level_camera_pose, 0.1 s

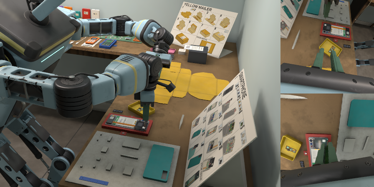R 46 596 923, 1 100 0, 2 0 -100, 8. L 77 550 1137, -21 70 -68, -95 0 30, 20. Base. Camera 676, 2 48 88, 100 -4 0
R511649481501600500502500400008 L519637534479570432405500530020 B500500500

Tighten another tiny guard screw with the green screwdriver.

R511649481501600500502500400000
